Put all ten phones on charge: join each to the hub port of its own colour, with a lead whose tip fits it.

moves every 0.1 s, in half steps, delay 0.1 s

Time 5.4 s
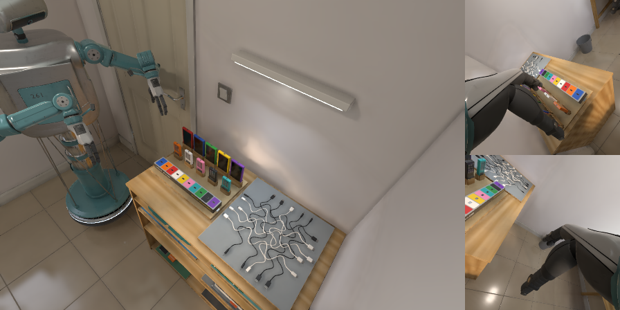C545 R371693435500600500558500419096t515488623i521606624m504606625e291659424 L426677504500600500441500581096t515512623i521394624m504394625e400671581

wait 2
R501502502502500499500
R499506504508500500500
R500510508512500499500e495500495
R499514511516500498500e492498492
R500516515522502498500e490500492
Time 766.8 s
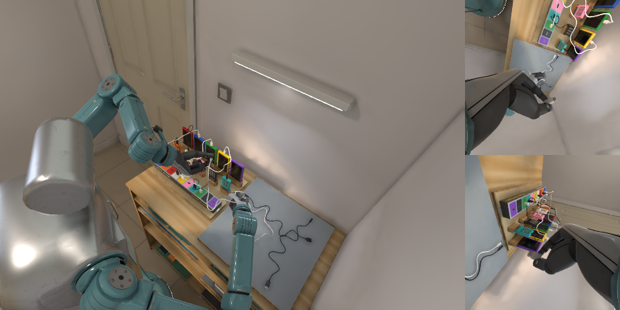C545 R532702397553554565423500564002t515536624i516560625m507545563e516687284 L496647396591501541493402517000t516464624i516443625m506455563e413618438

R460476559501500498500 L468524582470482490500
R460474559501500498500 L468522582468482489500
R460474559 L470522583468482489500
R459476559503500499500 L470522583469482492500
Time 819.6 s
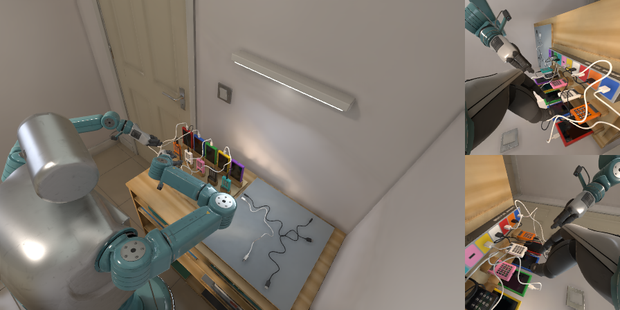C545 R460703442556562555430500572016t515525624i515569625m506544574e509673360 L433703470557561555430500571017t515475625i515431626m507457574e321676438

B500500470
hold
hold
R497500501
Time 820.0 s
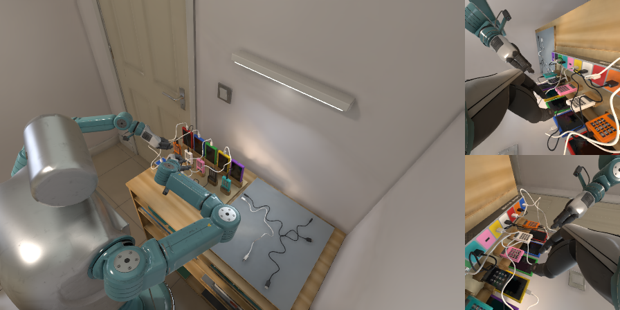C545 R469703437560562551436500576016t515525624i515569625m506544574e512673349 L443703467560561551435500576017t515475625i515431626m507457574e331676445

hold
hold
hold
hold
R507502493 L502500489
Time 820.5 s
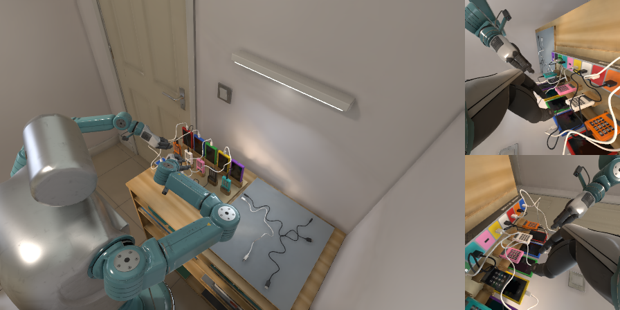C545 R468703437560562551435500576016t515525624i515569625m506544574e511673349 L443703467560561551435500576017t515475625i515431626m507457574e331676445

R515504481499500502500 L507500476
R529506464497498505500 L512498457
R543508452494498505500 L518498437
R555512436493498507500 L523498416
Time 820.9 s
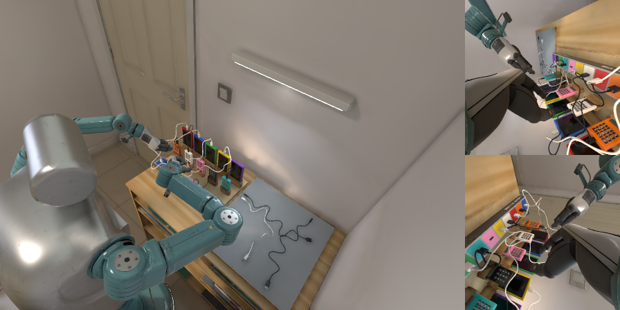C545 R471704433559563550435500576016t515525624i515569625m506544574e515673345 L444703462560561551435500576017t515475625i515431626m507457574e331676445

R565514426492498509500 L526498401
R569514419492498509500e547484392 L529498394
R571514417492498509500e540474387 L529498394499498502500
R571516417492498509500 L529498394
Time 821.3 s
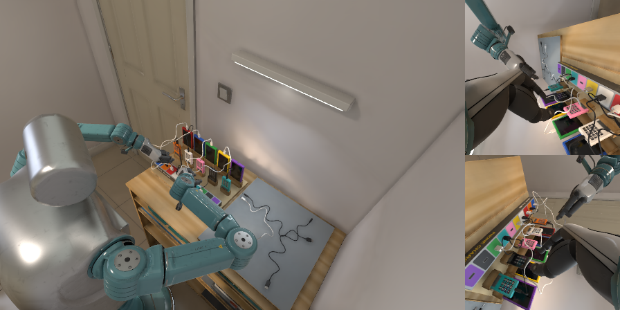C545 R484707418554569548434500575016t515525624i515569625m506544574e525671325 L449703442560561551435500576017t515475625i515431626m507457574e336680445

R571516417492498509500 L529498394
R571516417490498510500 L527498395
R568514421492498509500 L527496400
R560512432493498507500 L523498412500498500500
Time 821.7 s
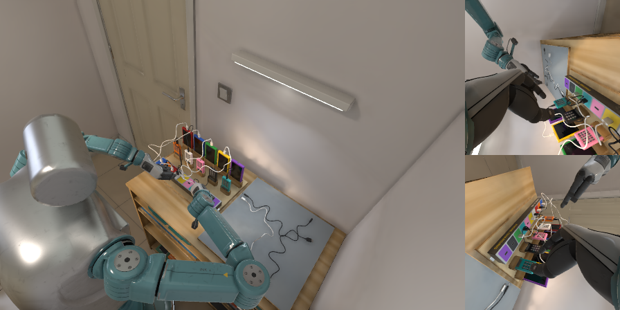C545 R499711400549575545432500574016t515525624i515569625m506544574e529666300 L455703420560562552435500576017t515475625i515431626m507457574e350691444

R550510444493500507500 L519500426
R534508460 L513500449
R521504476498500503500 L510498468
R510502490 L503500485
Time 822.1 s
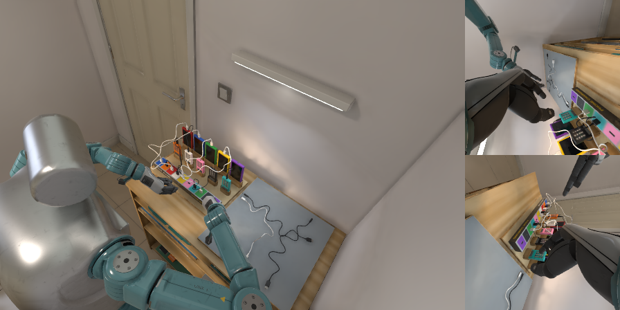C545 R510713387544579542432500573016t515525624i515569625m506544574e527661282 L460702403559562552434500575017t515475625i515431626m507457574e367700438

R504502498 L501500496
hold
R500500500
hold
Rt500496501i500505501
Rt500485502i499517502
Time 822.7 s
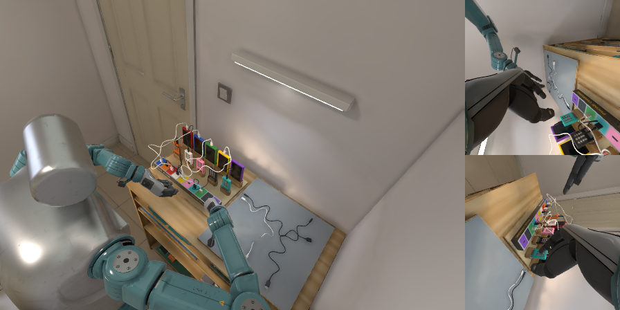C545 R511713386544580541432500573016t515525624i515569625m506544574e527661282 L460702402559562552434500575017t515475625i515431626m507457574e368700438

Rt500472501i500529500
Rt500469498i500528498
Rt500477496i501520496
hold
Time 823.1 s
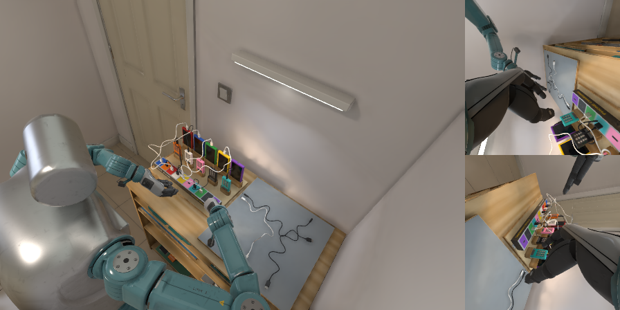C545 R511713386544580541432500573056t515499626i515597626m506544574e527661282 L460702402559562552434500575017t515475625i515431626m507457574e368700438

Ri500503499
hold
hold
hold
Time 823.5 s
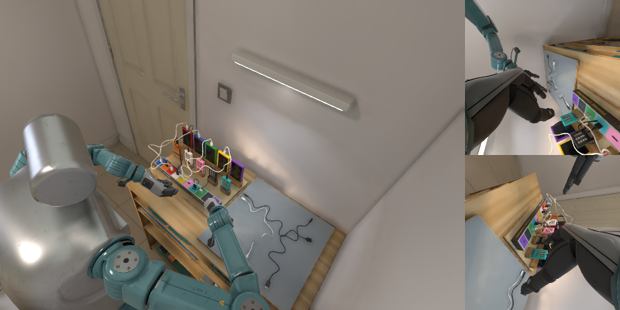C545 R511713386544580541432500573071t515488623i515604624m506544574e527661282 L460702402559562552434500575017t515475625i515431626m507457574e368700438

Re497512501
Re495526497
Re493532496
Re493532496
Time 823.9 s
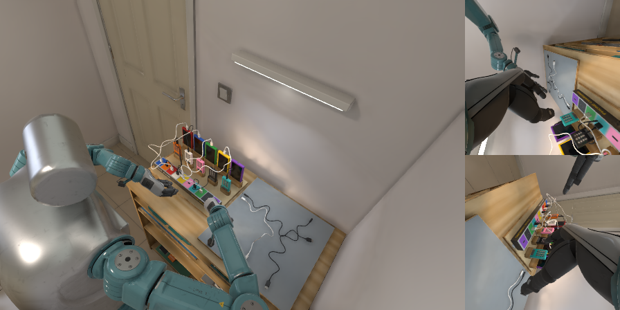C545 R510713386544580541432500573072t515488623i515606624m506544574e526663281 L460702402559562552434500575017t515475625i515431626m507457574e367700438

Re492534497
Re491538496
Re489538498
Re488538499
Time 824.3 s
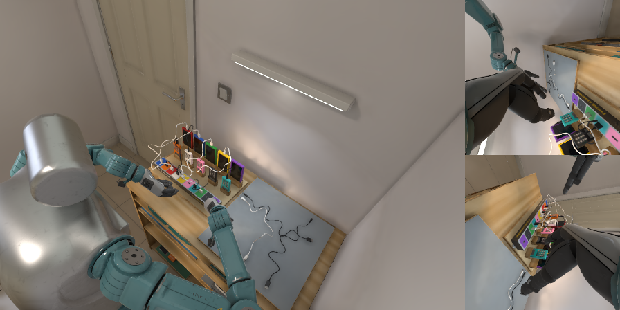C545 R510713386544580541432500573072t515488623i515606624m506544574e524672280 L460702402559562552434500575017t515475625i515431626m507457574e368700438

Re487542501
Re484546502
Re481552504
Re477556506
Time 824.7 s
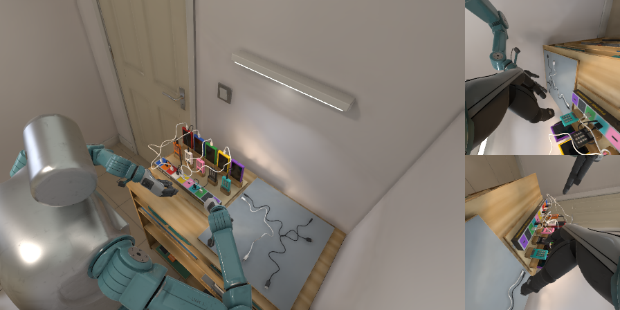C545 R511713386544580541432499573072t515488623i515606624m506544574e522679280 L460702402559562552434500575017t515475625i515431626m507457574e368700438

Re472562510
Re467566516
R500500500498500499500e462570520
Re456572526
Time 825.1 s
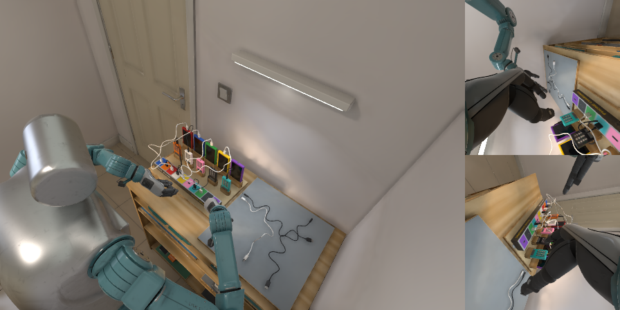C545 R511713386543580542431499573072t515488623i515606624m506544574e516692282 L460702402559562552434500575017t515475625i515431626m507457574e368700438

Re453570531
Re465548522
R502500501
hold
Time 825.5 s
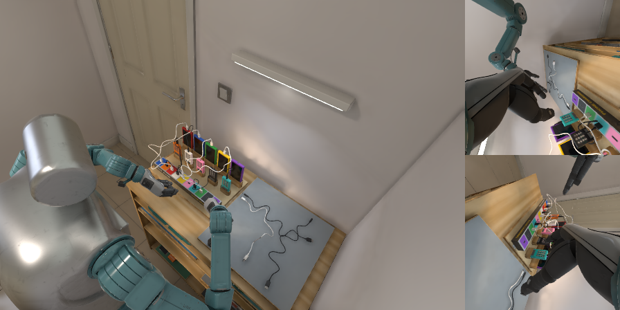C545 R510713386544580541431500573072t515488623i515606624m506544574e507706288 L460702402559562552434500575017t515475625i515431626m507457574e367700438

hold
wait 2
R505502496498500503500t500510502i500496502
R511506491494498505500t500516502i500490502
R523512484489496509500t500516499i500489502
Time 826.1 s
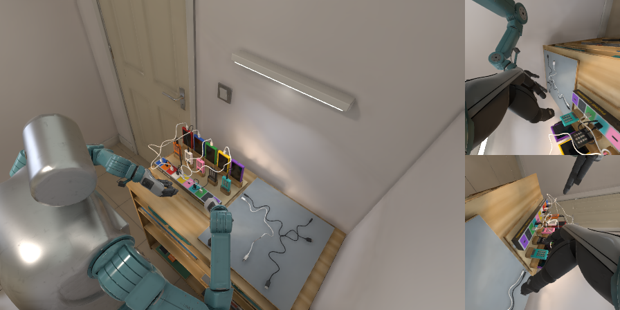C545 R511713385543581541431500573070t515490623i515605624m506544574e507705287 L460702402559562552434500575017t515475625i515431626m507457574e367700438

R533516476483494515500t500512493i500487496
R545522470478494519500t500511487i500489493
R552524465474494524500t501510485i500490487
R554528464472492524500t501509489i501489486
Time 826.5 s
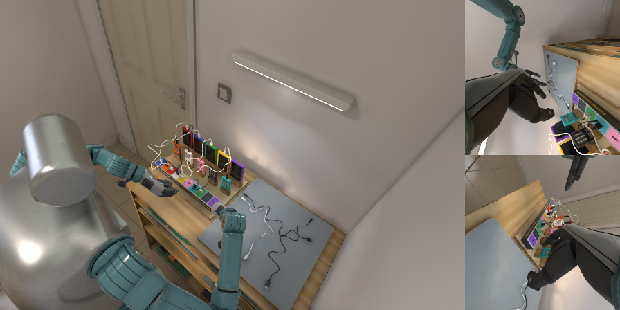C545 R517717380533589532429501570041t515509618i515587622m506544574e511701286 L460702402559562552434500575017t515475625i515431626m507457574e367700438

R555528462472492524500t501512494i501490490
R555528462472492524500i501490495
R555528462470492526500t501505499i501492499
R555528462472492524500t501500499
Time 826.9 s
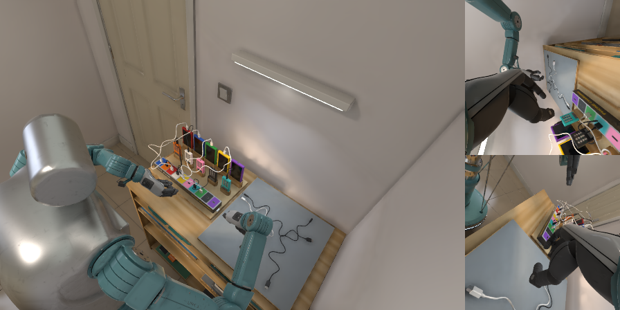C545 R530724371512599512424501565019t517524607i517572608m506544574e517695292 L460702402559562552434500575017t515475625i515431626m507457574e367700438

R554532464472492524500t500499500
R549538470474494521500
R543546476479494517500i500499499
R532560485485496512500t500504499i501496498m500500498 L500502500
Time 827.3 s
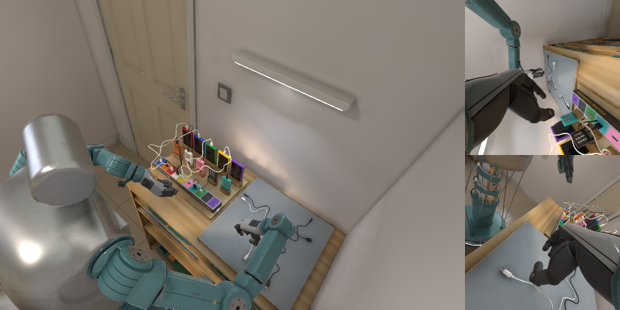C545 R539730363496600495420500560018t517523607i517568608m506544574e520692300 L460702402559562552434500575017t515475625i515431626m507457574e368700438

R522568493488498507500t500502500i500501500m499500500 L500502500498500499500
R514568500i500501501m500500501
R509560504m500500501
R505546503
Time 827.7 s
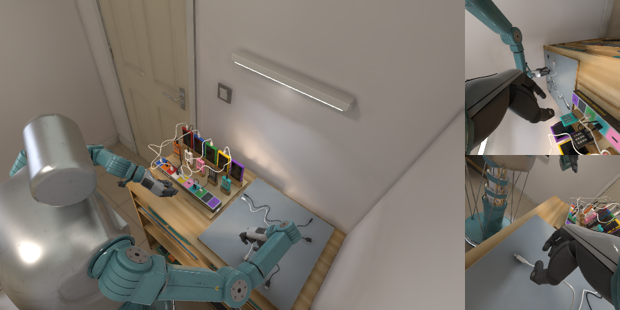C545 R544744361489599486419499559015t517525607i517568608m506543574e519692310 L460702402559562552434501575017t515475625i515431626m507457574e367700438

R502530504
hold
R500504500500500500500
hold
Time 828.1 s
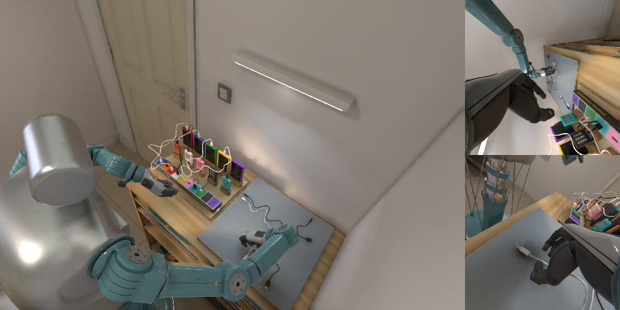C545 R544751362490599486419500559016t517525607i517568608m506544574e518693313 L460702402559562552434501575017t515475625i515431626m507457574e367700438

hold
hold
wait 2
R497502493500502500500
R491504484500506500500
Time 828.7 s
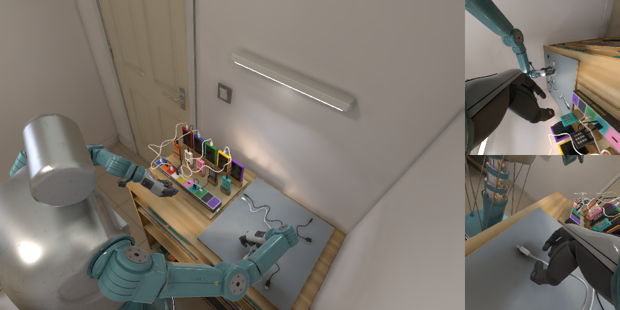C545 R544751362490599486419500559016t517525607i517568608m506544574e518693313 L460702402559562552434501575017t515475625i515431626m507457574e367700438

R485506473500508500500
R483510469500510500500
R485514475500508500500
R490516486
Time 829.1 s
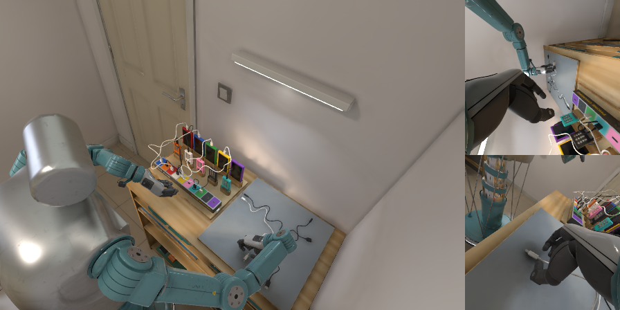C545 R542752357489599487422500563016t517525607i517568608m506544574e517696304 L460702402559562552434501575017t515475625i515431626m507457574e367700438

R495514494
R498510499
hold
R500502500
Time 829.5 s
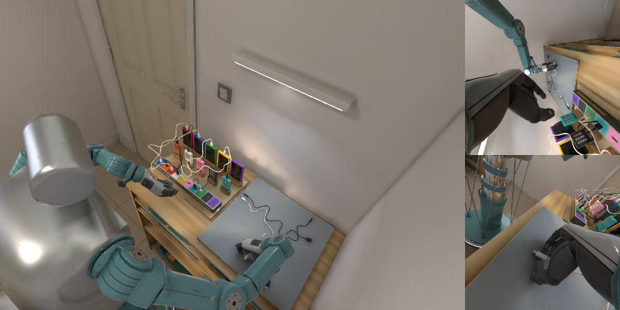C545 R540755355489599487423500564016t517525607i517568608m506544574e516698302 L460702402559562552434501575017t515475625i515431626m507457574e367700438

hold
hold
Rt501503500i500497500
Rt501505500i500495500
Ri501495500
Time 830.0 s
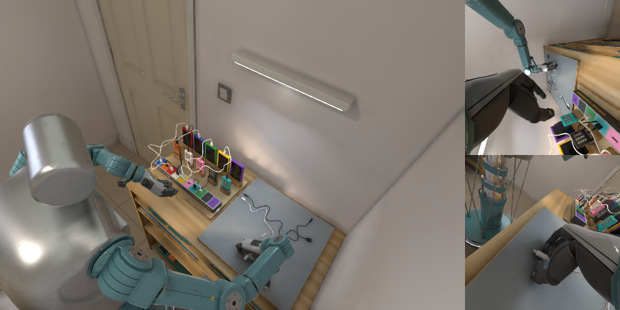C545 R540755355489599487423500564014t517526607i517567608m506544574e516698302 L460702402559562552434501575017t515475625i515431626m507457574e367700438

Ri501494500
Rt500502500i501494500
Rt500502500i500494500
Rt500503500i500494500
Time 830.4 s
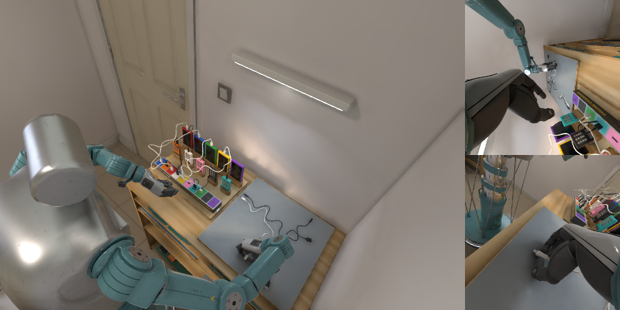C545 R540755355489599487423500564006t518531607i518560608m506543574e516698302 L460702402559562552434501575017t515475625i515431626m507457574e367700438

Rt500503500i500494500
Rt500504499i501494499
Rt501502498i501496497
Rt501510494i502490492m500500497
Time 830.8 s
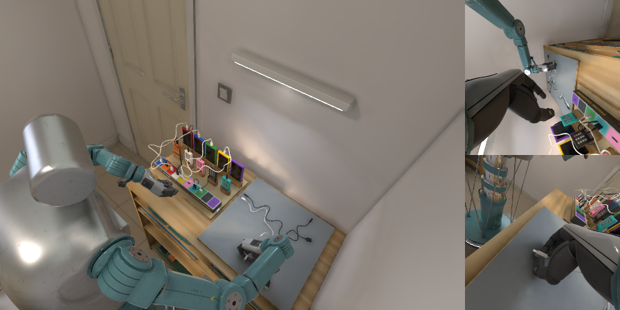C545 R540755355489599487423500564000t517534607i519555609m506543574e516698302 L460702402559562552434501575017t515475625i515431626m507457574e367700438

Rt502517490i504484488
R500498500t502518489i502483487m500500497
R500494500t503519489i502482487m500500497
R500488500m500500497
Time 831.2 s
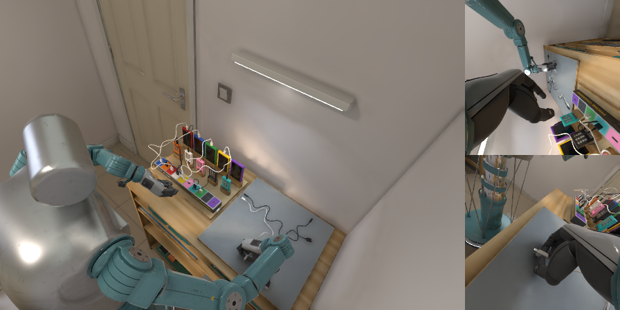C545 R540755355489599487423500564000t518536605i519553607m506544570e516698302 L460702402559562552434501575017t515475625i515431626m507457574e367700438

R497476498i504482488m500500497
R495466494m500500497
R492462490
R492462490m500500497
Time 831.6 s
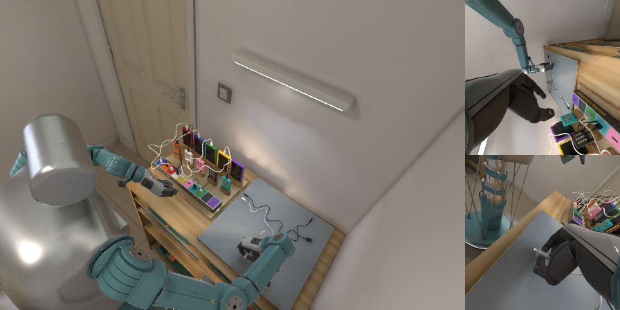C545 R539749354489599487423500564000t518536605i519553607m506544567e517697299 L460702402559562552434501575017t515475625i515431626m507457574e367700438

R495476494
R498492499
R500500500m500501498
R500500500
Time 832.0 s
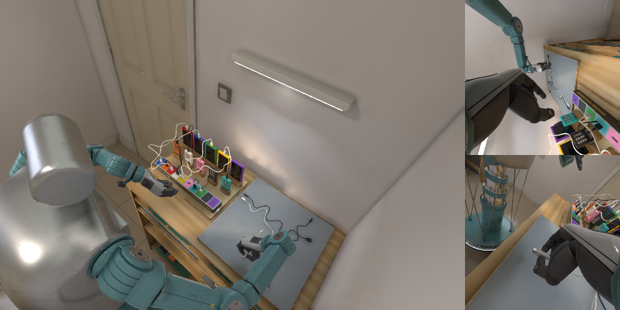C545 R539745353489599487423500564000t518536605i519553607m506544565e517696296 L460702402559562552434501575017t515475625i515431626m507457574e367700438

hold
hold
R500496500499502502500 Lt500494500i500504500
R499492502 L501500498t500493500i500505500
R498486503496502502500 L502502497501502498500i500505500
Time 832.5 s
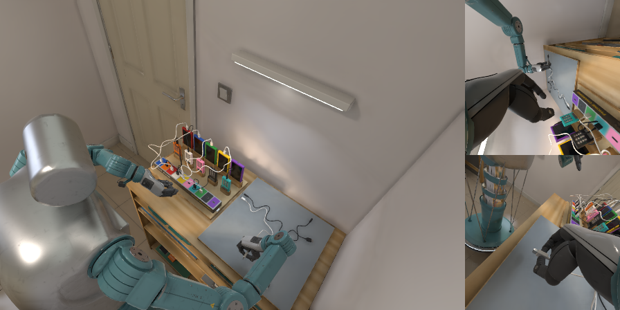C545 R538744353488598486424500565000t518536605i519553607m506545563e517696296 L460702402559562552434501575013t515473625i515433626m507457574e367700438

R497482505495504504500 L505504496502502497500t500495500i500506500
R496474509494506505500 L506506495502502497500t500495500i500506500
R496468509494506508500 L507506493502502497500t500495500i501506500
R493464510493506510500e510484510 L507508493503504495500t500499499i500502499
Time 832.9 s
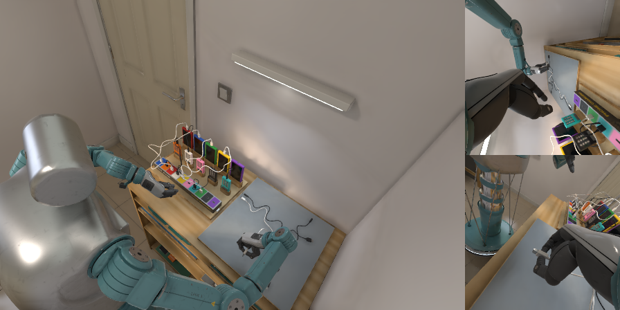C545 R537740354485597483426500567000t518536605i519553607m506545563e518695297 L461703401561560552435501576003t515466625i516440626m507457574e367701437

R489458512492508512500e514478505 L508510491503504495500t501489496i502512496m500500499
R487450513492510512500e515476503 L510510490504504493500t500498500i500502500m499500500
R487446513491512513500e515474503 L512512486504504493500t501490497i502509497m500500499
R484440516492512516500e514472505 L513512485506504492500t501487495i502512495m500500497
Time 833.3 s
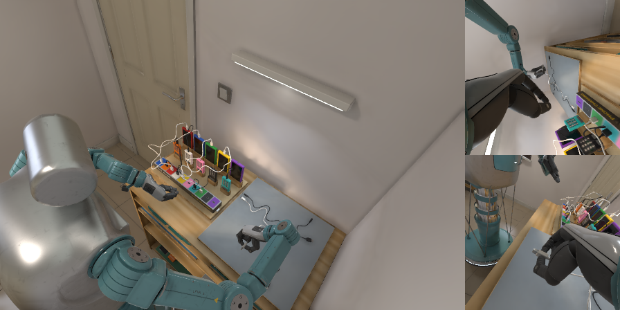C545 R535730357476595479430498572000t518536605i519553607m506545563e520691299 L463705399565555552437501578000t516460623i517446624m506457573e367703436

R482436519493512517500e514470505 L515514486506506492500t499502501i499497501m500500501
R479430520493514517500e511476505 L515516486506506492500t500502501i500499501m499500500
R477424520494516520500 L516516484505506489500t500501500m500500499
R475420522494518523500 L518518481505508489500t500502501i500498501m500500501
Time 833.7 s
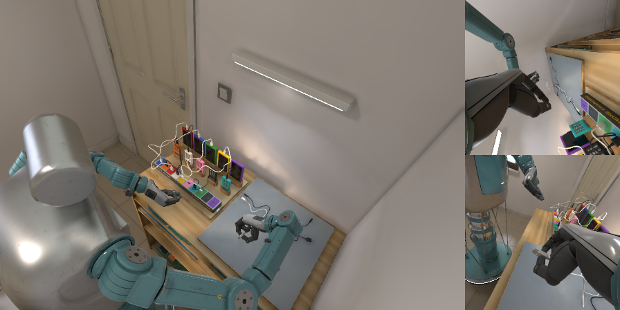C545 R530716361462590477438494578000t518536605i519553607m506545563e523685300 L467708396570549551440502580000t515460624i517446625m506457573e366706433

R474418524494518523500 L518518481507508490500
R473416523495516521500 L518518481508506488500
R471416521497516522500 L518518481508506488500
R471416521499516523500 L518518481507508490500
